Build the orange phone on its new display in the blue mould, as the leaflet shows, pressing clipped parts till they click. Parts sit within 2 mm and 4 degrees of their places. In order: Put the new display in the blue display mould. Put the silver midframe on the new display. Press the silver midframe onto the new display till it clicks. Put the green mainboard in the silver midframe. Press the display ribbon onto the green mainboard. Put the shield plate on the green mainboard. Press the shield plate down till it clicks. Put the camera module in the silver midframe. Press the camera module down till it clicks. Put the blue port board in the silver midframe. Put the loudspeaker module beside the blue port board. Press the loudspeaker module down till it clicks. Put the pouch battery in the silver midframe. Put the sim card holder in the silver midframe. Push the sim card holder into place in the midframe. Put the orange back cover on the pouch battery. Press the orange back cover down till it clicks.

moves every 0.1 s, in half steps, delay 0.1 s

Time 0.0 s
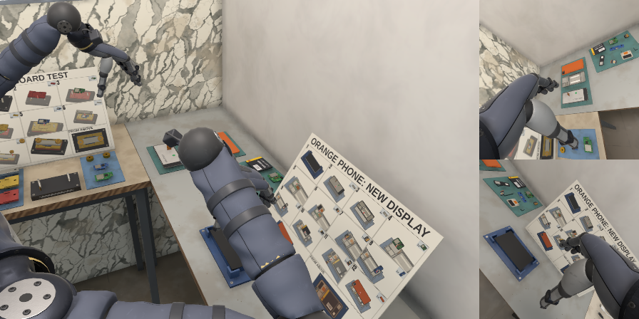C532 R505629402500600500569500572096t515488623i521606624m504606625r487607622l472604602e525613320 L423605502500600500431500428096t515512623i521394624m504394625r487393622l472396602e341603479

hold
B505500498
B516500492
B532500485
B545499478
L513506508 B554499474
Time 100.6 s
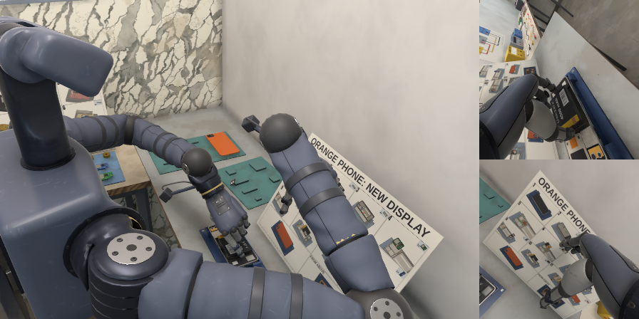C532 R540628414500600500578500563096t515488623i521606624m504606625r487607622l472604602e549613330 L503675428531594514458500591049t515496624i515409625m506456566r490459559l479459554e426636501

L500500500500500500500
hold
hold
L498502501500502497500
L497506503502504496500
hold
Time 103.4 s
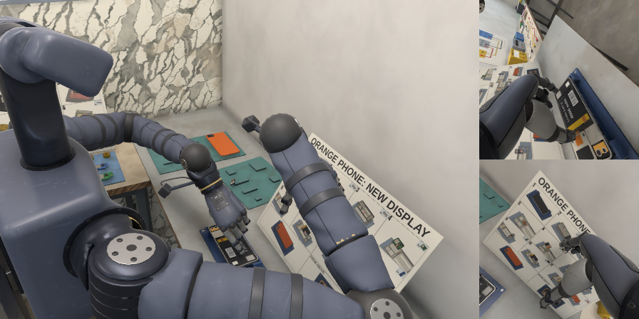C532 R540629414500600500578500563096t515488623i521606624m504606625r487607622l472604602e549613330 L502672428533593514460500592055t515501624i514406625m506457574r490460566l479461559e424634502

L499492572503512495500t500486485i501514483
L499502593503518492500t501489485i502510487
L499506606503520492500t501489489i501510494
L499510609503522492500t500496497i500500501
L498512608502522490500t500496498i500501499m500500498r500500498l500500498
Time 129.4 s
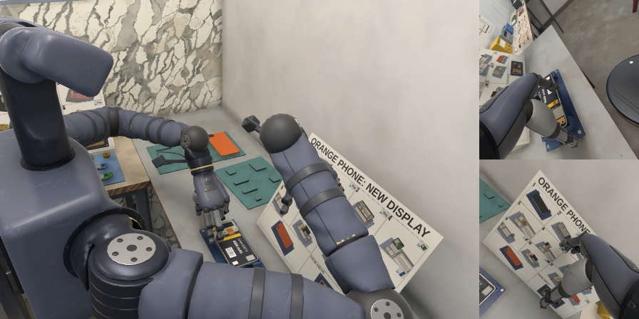C532 R540629414500600500578500563096t515488623i521606624m504606625r487607622l472604602e549613330 L485671442500600500453500588093t515508624i523403627m506397625r490460566l479461560e409631507

L504498612500460500500i501497498m500504500
L504502615500460500500t500497500i501496498
L504504612500462500500t500498500i500493498
L504502612502462499500t500497500i500494498m500502500r500500498l500499498
L504502612502462499500t500501500i500496498m500501500r500499500l500499500
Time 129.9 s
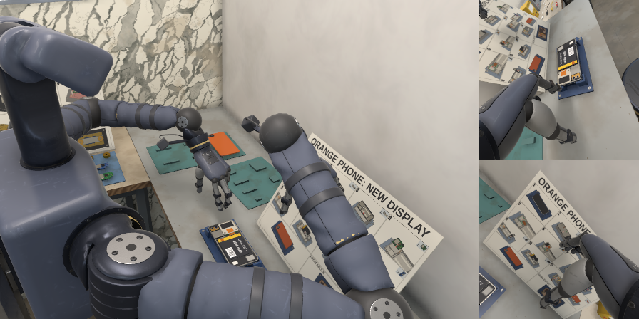C532 R540629414500600500578500563096t515488623i521606624m504606625r487607622l472604602e549613330 L487670472500600499425501566086t515504625i523403627m506402625r490460566l479461560e393627509

L504504612500460500500t500501500r500500501
L504504612500460500500m500499500r500500501l501500501
L504502612500462500500
L504502612500462500500i501496498e491486502
L506502614503460500500i501495498
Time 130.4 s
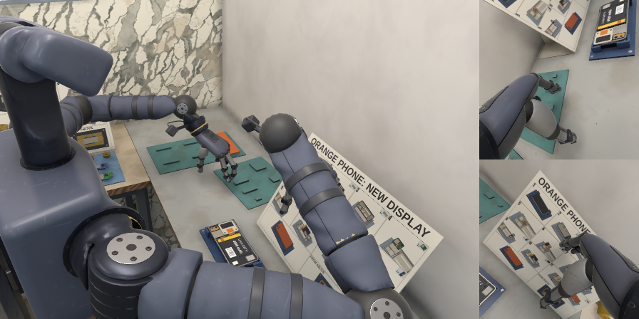C532 R540629414500600500578500563096t515488623i521606624m504606625r487607622l472604602e549613330 L488671502501600499407501536086t515504625i523405627m506402625r490460566l479461560e387624509

L506502614503460500500t500497500i500493498m500502500r500500499l500500499
L506502611502462499500i500493498r500500497l500500498
L506502611502462499500l500500497
L504502612502460499500t500502500i501499499m500499500r500500501l500500501
L504502612502460499500i500500499
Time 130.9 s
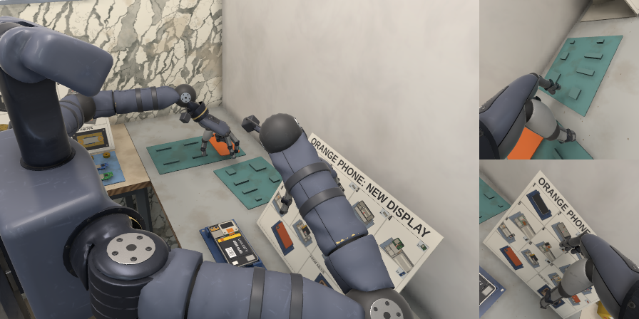C532 R540628414500600500578500563096t515488623i521606624m504606625r487607622l472604602e549613330 L489672533501600499400501500084t515501625i523401626m506404625r490460564l479460557e391624510

L506504611502462499500i500499499
L506508611503462500500i500497498
L506514605501462502500i501496498
L504526578501470502500i501495498
L504534547503480500500t500497500i500493498m500502500r500500499l500500499
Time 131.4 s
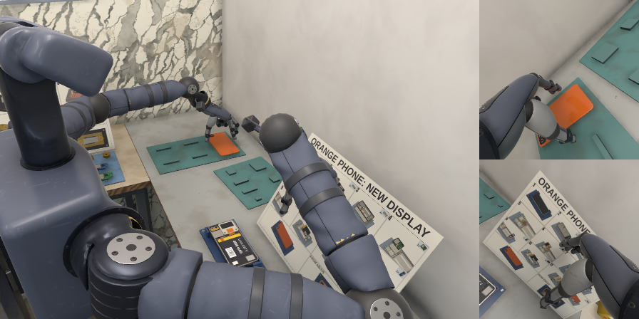C532 R540629414500600500578500563096t515488623i521606624m504606625r487607622l472604602e549613330 L490675562501600499406501465086t515504625i523405627m506403625r490460566l479461560e403625509

L501524520502490499500i500493498r500500497l500500498
L502508506502496499500l500500497
Lt500502500i500502500m500498500r500500501l500500501
Lt500503500i501499499
Li500501499l500500502
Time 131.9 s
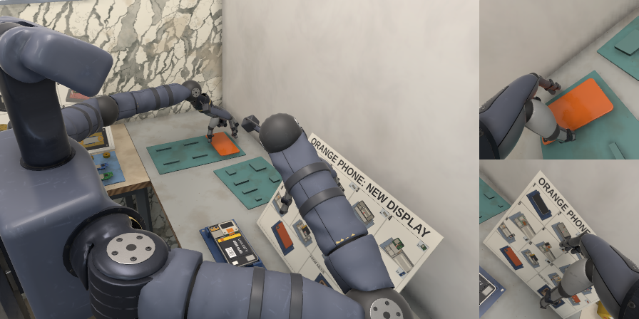C532 R540628414500600500578500563096t515488623i521606624m504606625r487607622l472604602e549613330 L491679566501600500409501459084t515502625i523404627m506403625r490460565l478461558e405626509

Li501496498l501500501
L499508498
L499522498e500502500
L499528498
L500522500
